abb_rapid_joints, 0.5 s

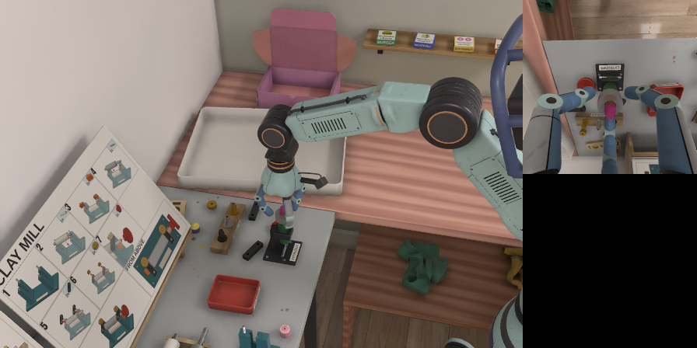R joints -11 23 78 -2 67 -62, 533 98 134, 1 0 -100, 28 96 0, 50, tips 0 -33 146, 28 16 146, -29 16 146. Torso joints 152. Base. Camera -33 1001 1196, 42 -62 -66, -86 -51 -7
MoveAbsJ [-10.6,23.4,78.1,-2.4,66.9,-62.5], vmax, fine, tool0;
g_MoveTo 49.5;
Set_thumb [0.0,-32.5,146.0];
Set_index [28.3,16.5,146.1];
Set_middle [-28.6,16.4,146.2];
Set_torso [151.7];
Set_base [0.0,0.0,0.0];

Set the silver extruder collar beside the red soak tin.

MoveAbsJ [-10.5,23.4,78.2,-2.0,66.9,0.8], vmax, fine, tool0;
g_MoveTo 49.3;
Set_thumb [0.0,-32.5,147.0];
Set_index [28.9,16.8,146.0];
Set_middle [-27.9,16.6,146.3];
Set_base [0.1,0.0,0.0];
